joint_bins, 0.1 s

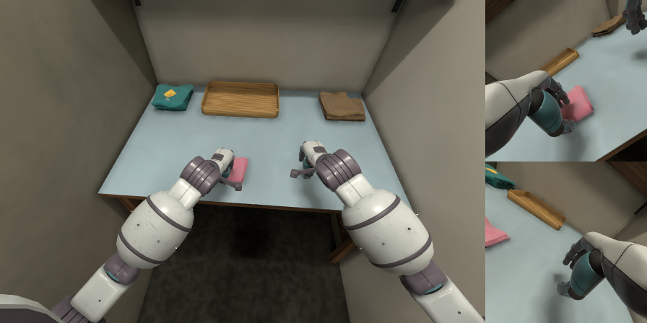R joints 21 33 -28 120 6 -71 40, 624 -181 903, 21 0 -98, 98 0 21, 45, tips 21 25 153, 30 91 154, 6 91 155. L joints 17 23 -28 118 1 -69 32, 601 103 864, 20 -2 -98, -97 10 -20, 40, tips 21 -28 153, 30 -88 155, 6 -89 154. Torso joints 554. Base. Camera 124 6 1528, 63 5 -78, 8 -100 0

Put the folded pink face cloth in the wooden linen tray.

128 128 128 128 128 128 128 98 128 128 128 128 128 128 128 128 128 128 128 128 127 128 129 128 84 128 128 128 128 128 128 128 128 128 128 128 128 128
